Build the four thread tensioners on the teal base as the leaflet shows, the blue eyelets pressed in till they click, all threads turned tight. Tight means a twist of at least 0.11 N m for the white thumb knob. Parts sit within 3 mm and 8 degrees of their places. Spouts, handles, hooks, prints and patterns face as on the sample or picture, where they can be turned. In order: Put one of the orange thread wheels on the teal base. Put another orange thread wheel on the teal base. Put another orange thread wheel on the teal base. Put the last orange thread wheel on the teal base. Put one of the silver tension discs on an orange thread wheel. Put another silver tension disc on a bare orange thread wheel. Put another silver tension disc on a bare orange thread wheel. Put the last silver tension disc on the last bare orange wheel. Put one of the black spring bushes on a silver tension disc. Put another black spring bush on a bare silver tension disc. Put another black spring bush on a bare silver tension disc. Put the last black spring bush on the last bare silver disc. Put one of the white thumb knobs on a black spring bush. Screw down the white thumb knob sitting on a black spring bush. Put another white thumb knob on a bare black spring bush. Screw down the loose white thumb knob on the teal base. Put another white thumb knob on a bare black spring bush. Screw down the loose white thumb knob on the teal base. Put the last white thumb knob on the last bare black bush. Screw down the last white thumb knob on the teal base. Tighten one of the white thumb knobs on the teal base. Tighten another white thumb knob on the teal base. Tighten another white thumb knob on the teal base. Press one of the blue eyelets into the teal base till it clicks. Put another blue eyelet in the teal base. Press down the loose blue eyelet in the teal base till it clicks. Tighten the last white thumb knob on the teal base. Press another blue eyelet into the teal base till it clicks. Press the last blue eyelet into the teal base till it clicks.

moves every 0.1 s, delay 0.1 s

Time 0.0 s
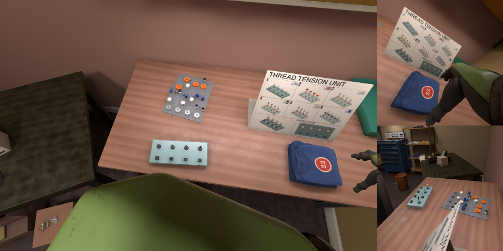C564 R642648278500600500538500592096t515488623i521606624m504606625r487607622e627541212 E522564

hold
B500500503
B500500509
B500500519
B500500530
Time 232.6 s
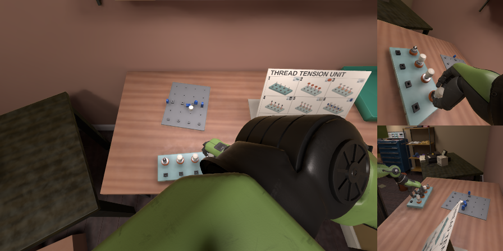C562 R528677308500600501434500575030t516526624i525572626m506570625r490540566e603594260 E460562

R487501510500510500500
R476499493
R481499482
R496498480500495500500
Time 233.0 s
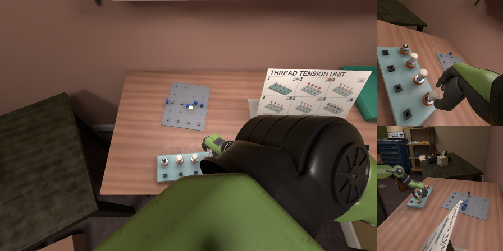C562 R523677309500600500441500581032t510521624i524568625m506568625r490540566e595603251 E460562

R507499484500494500500t504504500
R507500493500496500500t501501500
R504501498
hold
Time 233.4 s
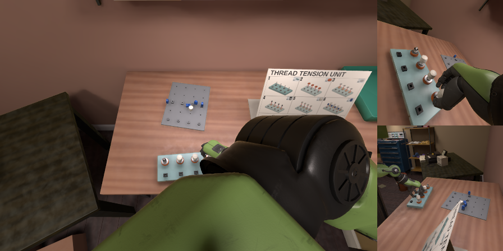C562 R524677304500600500436500577029t516526624i524568625m506572626r490540566e598600249 E460562

Rm500495499
R508501504500499500500t499500500m500494499
R519501514500497500500m500493499
R518502520499499499500
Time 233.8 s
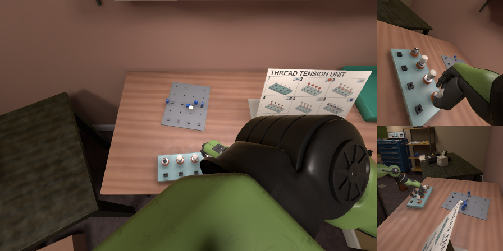C562 R526676306500600501435499576030t515526624i524568625m507573626r490540566e602596257 E460562

R504502521499506499500m499493498
R487501511500510500500m500501500
R475499493500507500500
R481499482500500500500m500503501
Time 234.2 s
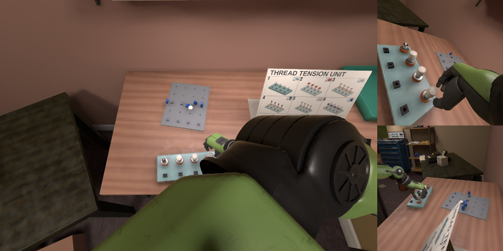C562 R525677311500600500441500581028t512524624i524568625m506566625r490540566e597602254 E460562

R496498479501495500500t507503500
R513500489500492500500t505504500
R524501508500493500500t501501500
R520501519499498500500
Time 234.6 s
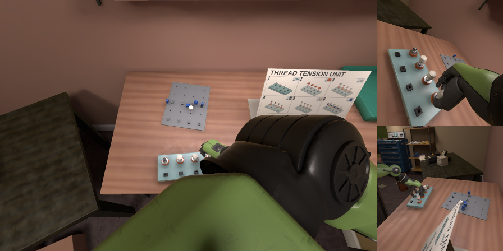C562 R526677306500600501435499576030t516526624i524568625m506572626r490540566e602596257 E460562

R504502520499506500500m500496499
R487501510500509500500m500499499
R475499493501506500500
R481499486
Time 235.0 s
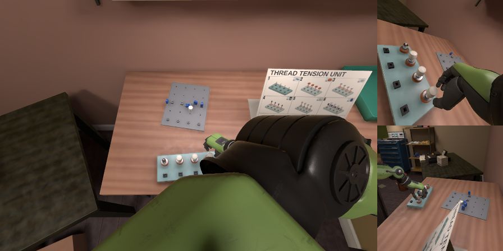C562 R525677311500600500441500581029t512524624i524568625m506568625r490540566e597601254 E460562

R498498490500497500500t507503500
R509499497502493498500t505506500
R508501501504489495500t502502500
R504501501506487493500t500501500
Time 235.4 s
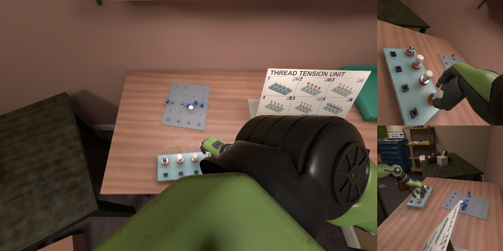C562 R525677308502600502436500577027t516526624i524568625m506568625r490540566e598600253 E460562

R500499499507485493500t499499500
R498499497508485493500
R498500498508485494500
R499501499508485495500
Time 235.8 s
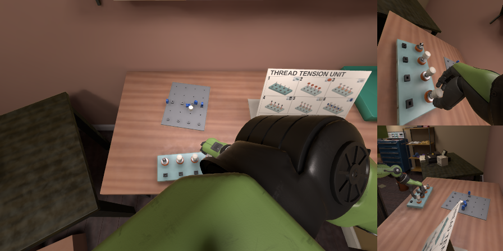C562 R525677308511598515420500560028t515525624i524568625m506568625r490540566e598601251 E460562

R501501498508485495500
R500500497508485495500
R500500497509486496500
R500501498509486496500
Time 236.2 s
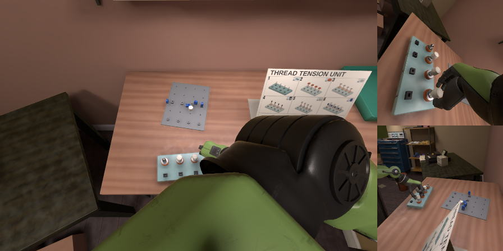C562 R525677308513595530409500541028t515525624i524568625m506568625r490540566e597600249 E460562

R501501498509486497500
R501501498510486497500
R501501498510486498500
R501500497511486498500
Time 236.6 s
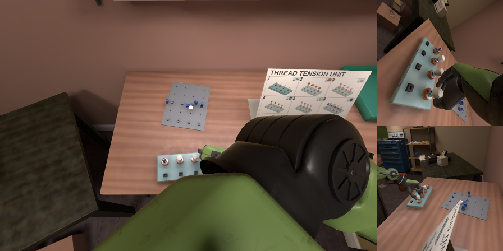C562 R525677308510588546402500520028t515525624i524568625m506568625r490540566e598598246 E460562

R501501497511486499500
R501501498509490499500
hold
R500500500501499500500
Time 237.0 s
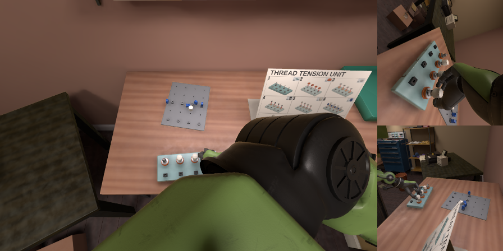C562 R525677307502581559400501503028t515525624i524568625m506568625r490540566e598597245 E460562

hold
hold
Rt500505500i500495500m500496501
hold
Rt500505500i500495500m500495500
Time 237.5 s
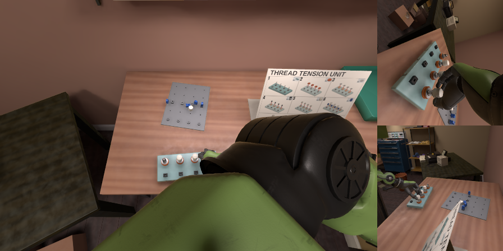C562 R526677307502581559400500503023t515527625i524566626m506566625r490540566e599597245 E460562

Rt500500499i500499500m500494500
Rm500494500
Rt501511497i499494498m500496498
Rt502522493i498488496m500492495r500500497
Rt502526492i498487496m499490494
Rt502520494i498489497m499491496r500500497
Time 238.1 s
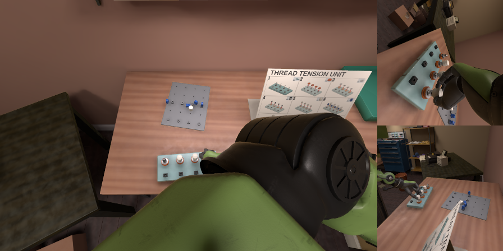C562 R526677307502581559400500503018t515530624i524564625m506562625r490540564e599597245 E460562

Rr500500497
hold
Rt502520493i498488496r500500497
R499499501497503500500t502521493m500490495r500501497
R499499502493508501500
